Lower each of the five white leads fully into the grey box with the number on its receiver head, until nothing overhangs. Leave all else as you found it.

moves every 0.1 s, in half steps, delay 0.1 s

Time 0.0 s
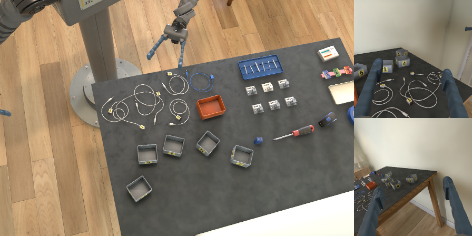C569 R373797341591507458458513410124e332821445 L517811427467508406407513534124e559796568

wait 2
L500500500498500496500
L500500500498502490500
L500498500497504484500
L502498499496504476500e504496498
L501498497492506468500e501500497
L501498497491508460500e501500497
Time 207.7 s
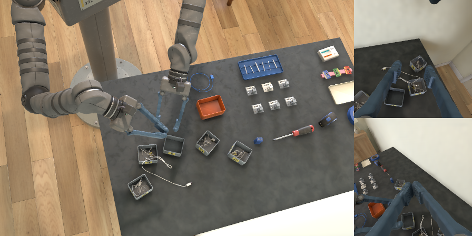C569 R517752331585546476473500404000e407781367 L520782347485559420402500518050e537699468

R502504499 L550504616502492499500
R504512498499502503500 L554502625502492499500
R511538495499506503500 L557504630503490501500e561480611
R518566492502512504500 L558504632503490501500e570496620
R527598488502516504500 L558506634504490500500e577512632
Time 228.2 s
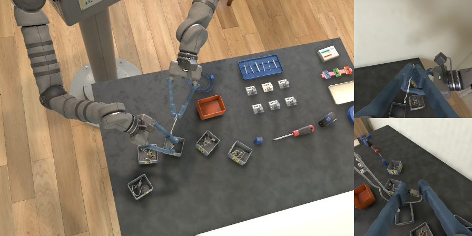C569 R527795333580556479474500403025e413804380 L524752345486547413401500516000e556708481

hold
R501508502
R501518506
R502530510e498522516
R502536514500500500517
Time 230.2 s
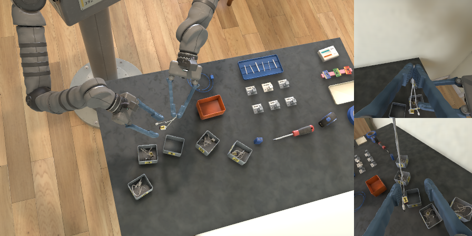C569 R512784348579558479474500403050e402803377 L524752345486547413401500516000e556708481

hold
hold
hold
hold
hold
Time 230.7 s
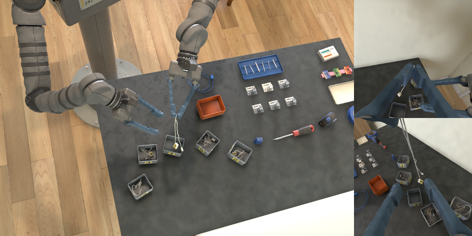C569 R512782349578559479474500403050e402801375 L524752345486547413401500516000e556708481

hold
hold
hold
hold
hold
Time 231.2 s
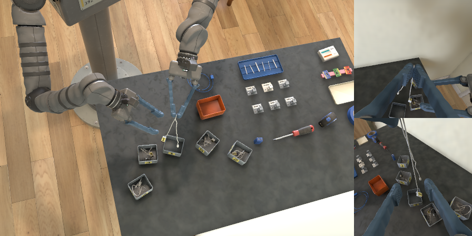C569 R512782349578559479474500403050e402801375 L524752345486547413401500516000e556708481

hold
hold
hold
hold
hold
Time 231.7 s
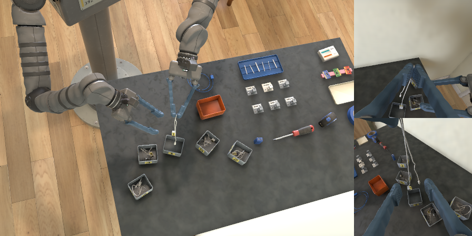C569 R512782349578559479474500403050e402801375 L524752345486547413401500516000e556708481

hold
hold
hold
hold
hold
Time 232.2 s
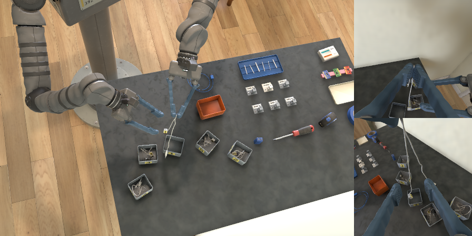C569 R512782349578559479474500403050e402801375 L524752345486547413401500516000e556708481

hold
hold
hold
hold
hold
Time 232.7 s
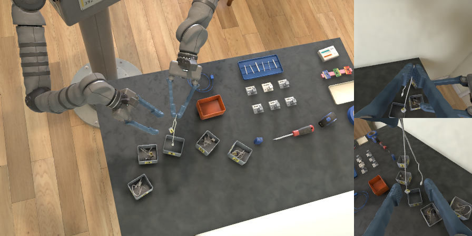C569 R512782349578559479474500403050e402801375 L524752345486547413401500516000e556708481

hold
hold
hold
hold
hold
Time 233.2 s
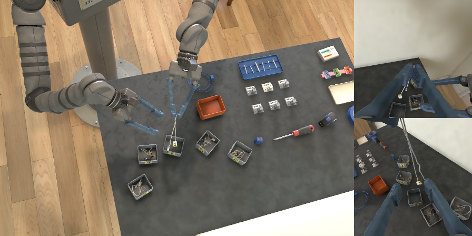C569 R512782349578559479474500403050e402801375 L524752345486547413401500516000e556708481

hold
hold
hold
hold
hold
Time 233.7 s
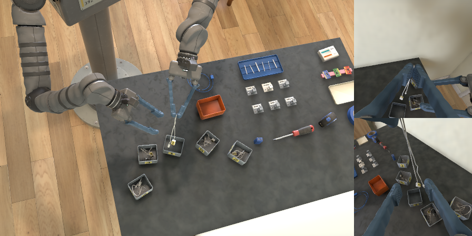C569 R512782349578559479474500403050e402801375 L524752345486547413401500516000e556708481

hold
hold
hold
hold
hold
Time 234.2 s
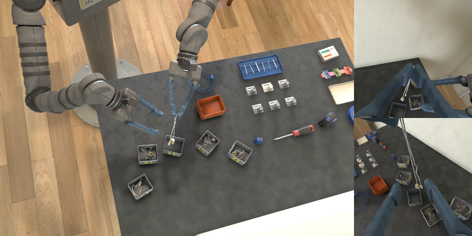C569 R512782349578559479474500403050e402801375 L524752345486547413401500516000e556708481

hold
hold
hold
hold
hold
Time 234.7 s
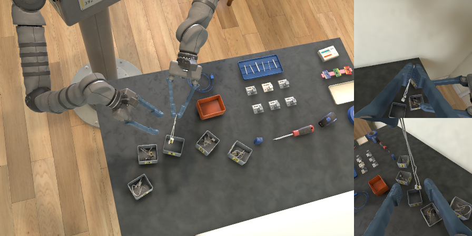C569 R512782349578559479474500403050e402801375 L524752345486547413401500516000e556708481

hold
hold
hold
hold
hold
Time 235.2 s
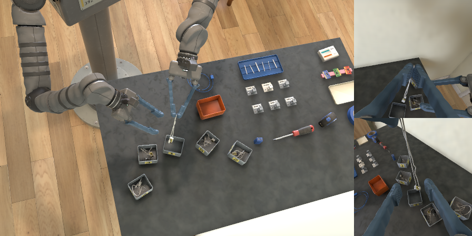C569 R512782349578559479474500403050e402801375 L524752345486547413401500516000e556708481

hold
hold
hold
hold
hold
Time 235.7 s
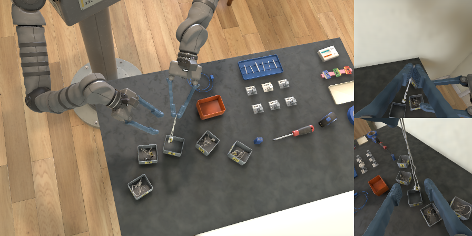C569 R512782349578559479474500403050e402801375 L524752345486547413401500516000e556708481

hold
R512504497500500500496
R526508490499500503500
R552514483501500506500
R567518478502500510500
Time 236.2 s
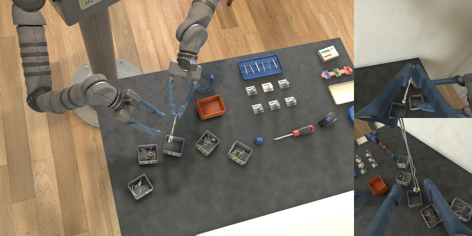C569 R516783348577560479474500403046e406800375 L524752345486547413401500516000e556708481

R569518478502500510500
R557516481501500508460
R538510487500500504460
R519504494501500502470
Re511504506
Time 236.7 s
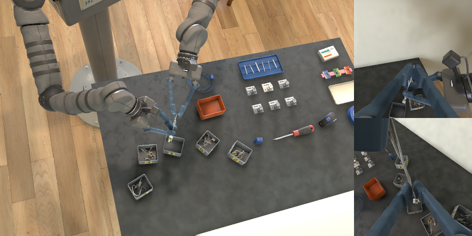C569 R526786344574564481475500403002e416796375 L524752345486547413401500516000e556708481

hold
L502502499
R499500498499502498500 L506504499
R500500500497500493500 L524516494
R502500499496500486500 L545528488
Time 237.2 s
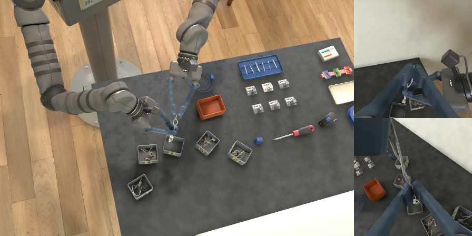C569 R527786344575563480474500403000e416797376 L526752345486547413401500516000e557709481

R502500499494500476500 L573548482
R502500499493500470500 L593564478e538580492
R502498499491500467500 L598584478e538594492
R502496499491500465500 L591596478e537608490
R502496499490500463500 L574612484e531614490
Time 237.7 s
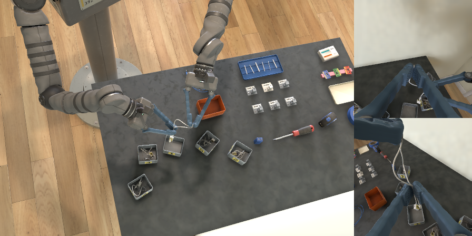C569 R527785344586546478475500403000e411808382 L543766340486547413401500516000e564726479

R500498500490500463500 L556624488e523606492
R500498500491500465500e465550538 L529632496e513582490
R499498498493502470500e460532523 L504632498e503558488
R499498498495502478500e459514507 L474630505e495542485
R500498500495500485500e470506501 L447624509e500566489
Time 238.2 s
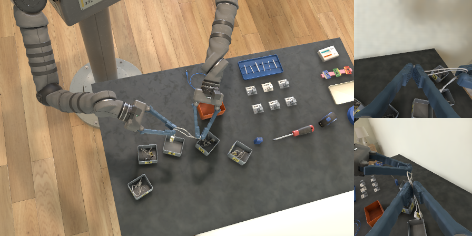C569 R527785344594524475474500403000e404817388 L548793339486547413401500516000e567743477

Re481500497 L422608516e504598498
R500500500 L407592518500500500528e502622505
L413568517
L426552516
L450534511
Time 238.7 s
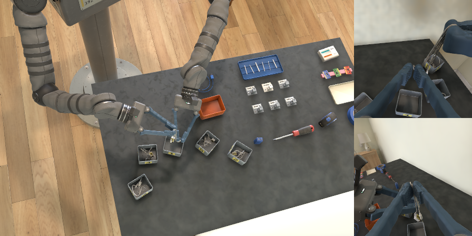C569 R527785344595520475475500403000e402817388 L531812343486548413401500516024e567763477

L469512505
L487504501
hold
hold
hold
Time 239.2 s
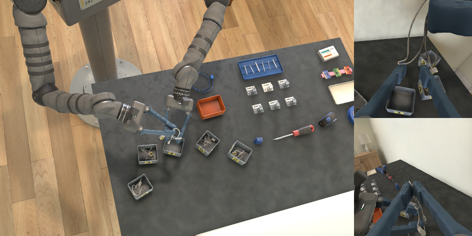C569 R527785344595520475475500403000e402817388 L527813343486547413401500516028e566767477

hold
hold
hold
hold
hold
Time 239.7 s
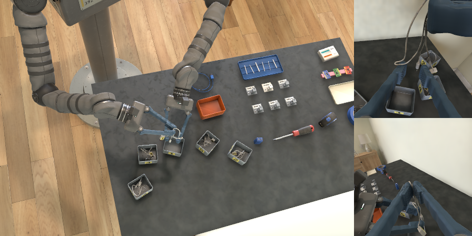C569 R527785344595520475475500403000e402817388 L527813343486547413401500516028e566767477

hold
hold
hold
hold
hold
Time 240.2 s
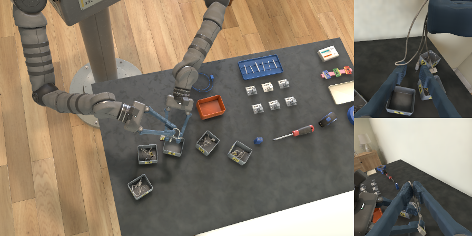C569 R527785344595520475475500403000e402817388 L527813343486547413401500516028e566767477

hold
hold
hold
hold
L502502510
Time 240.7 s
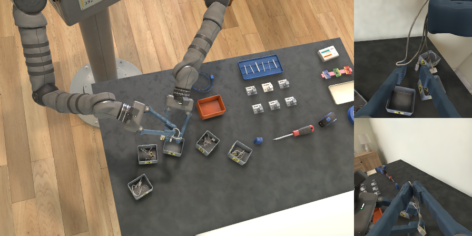C569 R527785344595520475475500403000e402817388 L527813343486547413401500516028e566767477

L504502524500500500508
L508500547
L514494566
Re496496495 L523482584502498499500
R501500502504502500500e491490489 L531468598506498499500
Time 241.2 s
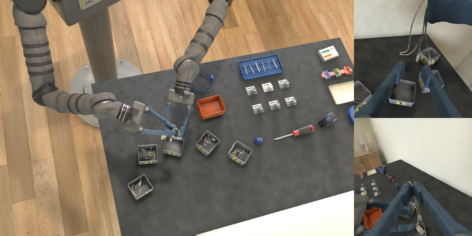C569 R527785344595520475475500403000e402817388 L529813351486547413401500516036e569768482

R501504502515504504500e492482482 L538452608508496499500
R501508502529508507500e503480481 L543442614511496500500
R503514503546512510500e521480484 L545436618513496499500
R504518505560518512500e536482488 L545434620513496501500
R504520505570524514500e547478488 L545432620513496499500
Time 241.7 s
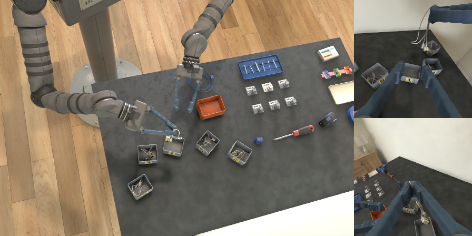C569 R528787344592531475468521408000e403814385 L538801377490553416401500512036e580755507

R505520506574530517500e552474488 L547434619513496499500
R505522506574534517500e555470486 L546434617513498499500
R505524506572536518500e555466486 L544438612513498501500
R505522506570540519500e556464488 L537446595512498501500
R504522505570544519500e558462487 L527458574509498500500
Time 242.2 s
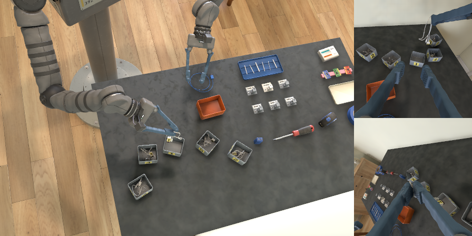C569 R529791346581554477445558440000e414808383 L548787401493559420400500509036e581743531

R505522506568546520500e557460490 L515476544
R505522506566550519500e555458491 L507488521
R502522505562552520500e556456492
R502522505560556521500 L503498501
R502520505556558521500
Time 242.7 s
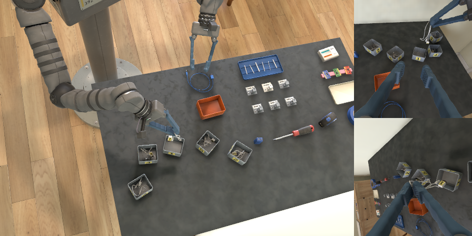C569 R529796347565574481424565494000e425800381 L550784406493561421400500509036e580742537

R503520507554560522500
R503520507549562522500
R503518507545560521500
R502516505535550519500
R502510504524538515500
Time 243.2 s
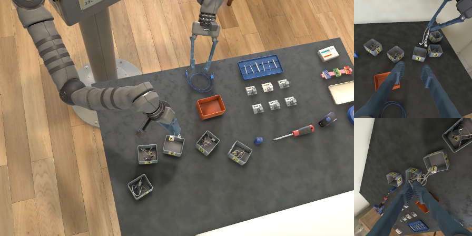C569 R530800348545588486425546547000e436790380 L550784406493561421400500509036e580742537

R501508502515522509500
R500502500506512504500
hold
hold
R500500500
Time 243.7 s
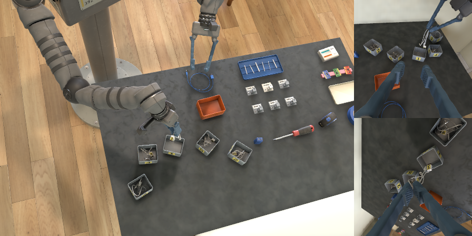C569 R530801349541591487429540558000e438787380 L550784406493561421400500509036e580742537

hold
hold
hold
hold
hold
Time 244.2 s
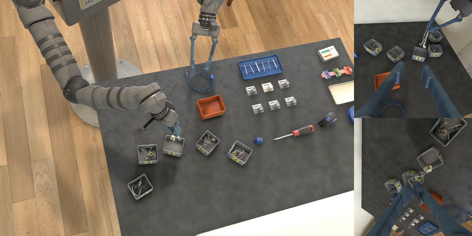C569 R530801349541591487429540558000e438787380 L550784406493561421400500509036e580742537

hold
hold
hold
hold
hold
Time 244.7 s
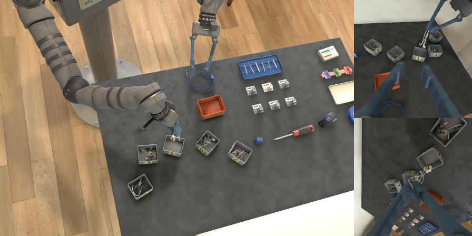C569 R530801349541590487429540558000e438788380 L550784406493561421400500509036e580742537

hold
hold
hold
hold
hold
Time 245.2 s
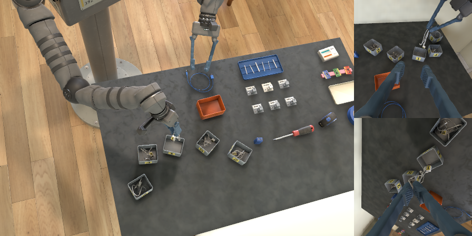C569 R530801349541591487429540558000e438788380 L550784406493561421400500509036e580742537

hold
hold
hold
hold
hold
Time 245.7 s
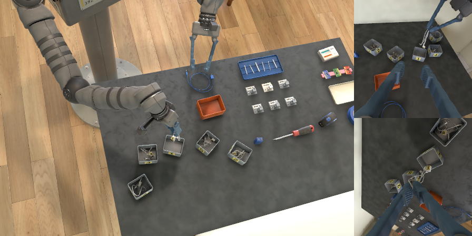C569 R530801349541590487429540558000e438787380 L550784406493561421400500509036e580742537

hold
hold
hold
hold
hold
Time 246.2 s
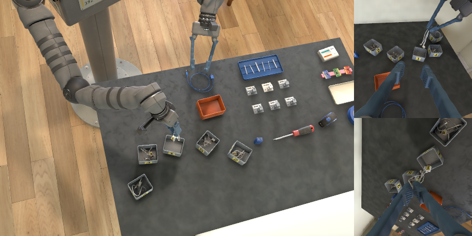C569 R530801349541590487429540558000e438787380 L550784406493561421400500509036e580742537

hold
hold
hold
hold
hold
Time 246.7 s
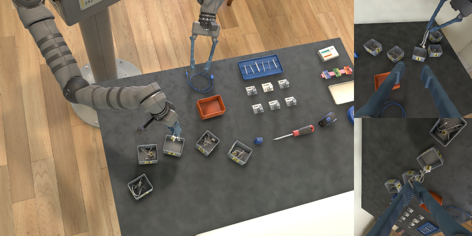C569 R530801349541590487429540558000e438787380 L550784406493561421400500509036e580742537

hold
hold
hold
R500514500
R500530500
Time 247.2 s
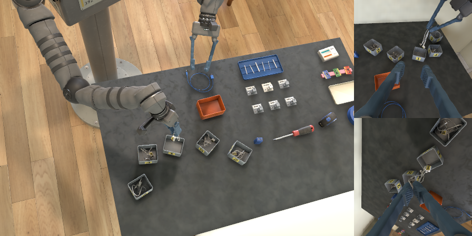C569 R530801349541590487429540558000e438787380 L550784406493561421400500509036e580742537

R497558499e491536515
R497578499e487548519
R497596499498496501500e483554521
R499602498496488502500e480552520
R501600497487468506500
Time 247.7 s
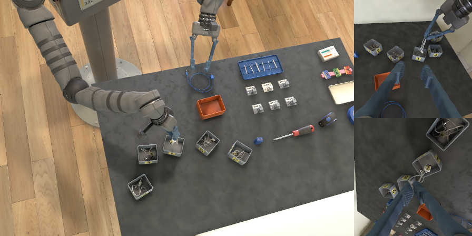C569 R530817348540591488427540556000e435797384 L550784406493561421400500509036e580742537

R504590500478446510500
R507580501465420514500
R510570502457398517500
R510566502454386519500
R512564501454380519500
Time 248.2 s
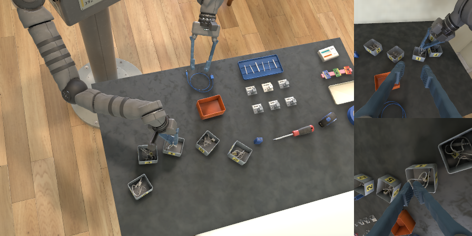C569 R531833348538592488408539506000e433800385 L550784406493561421400500509036e580742537

R512564501453380517500
R511564500452378515500
R508562499454382514500
R505558498456388513513
R505546498465410509500
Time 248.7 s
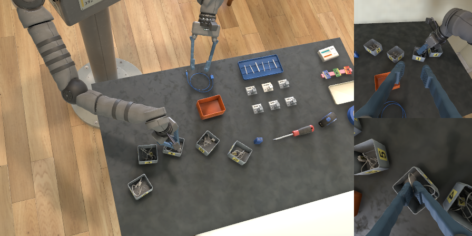C569 R533848348536593489443512419000e433800385 L550784406493561421400500509036e580742537

R504534498475432507500
R499530498485462507500
R497522499493482503500
hold
hold
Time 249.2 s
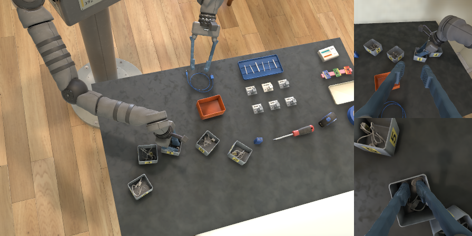C569 R534852348536593489471499404014e433800385 L550784407493561421400500509036e580742537

hold
R500498500
R496492502
R493482503
R485466505
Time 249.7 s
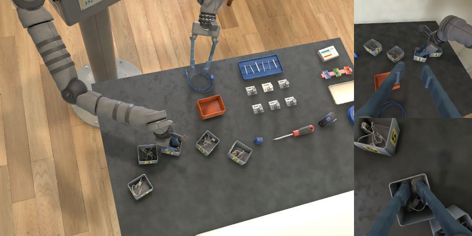C569 R533851348536593488471499404014e432800384 L550784406493561421400500509036e580742537

R479450507
R475436509
R475430507502500499513
R479436507
R484448503e492488488
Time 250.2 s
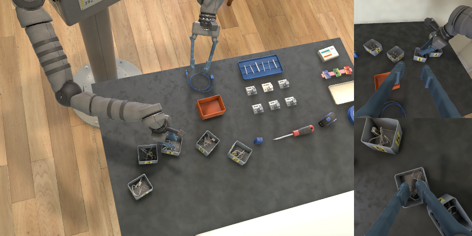C569 R529839350536592488470500404014e427798380 L550784406493561421400500509036e580742537

R491466504
R496482502
hold
hold
hold
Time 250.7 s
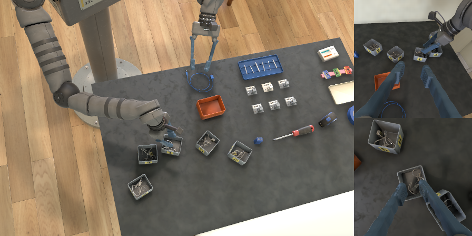C569 R527835350536593489471500404027e427797380 L550784406493561421400500509036e580742537

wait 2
R491506489500500500473
R481512478
R472520467
R470522463
R477520473
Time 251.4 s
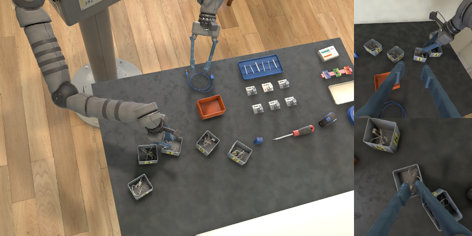C569 R524837347536593489471500404000e424798379 L550784406493561421400500509036e580742537

R486516484
R499516498
R510520507
R523522516
R531522521
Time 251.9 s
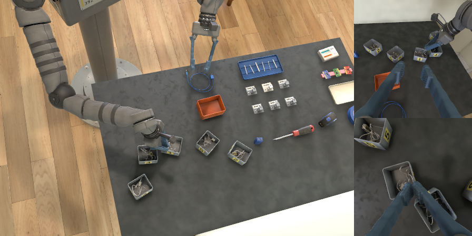C569 R523841345536593489471500404000e423799380 L550784406493561421400500509036e580742537

R534528522498498501500
R532536518
R525546511
R519546507
R506526504
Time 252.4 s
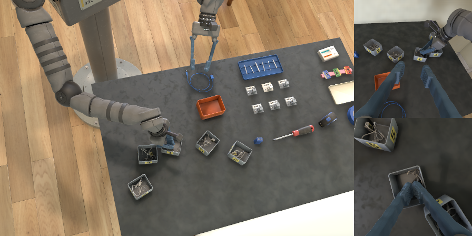C569 R529848348536593489471500404000e429801383 L550784406493561421400500509036e580742537

R496498506500500500526
R482458508
R472430511
R467418509
R471424509
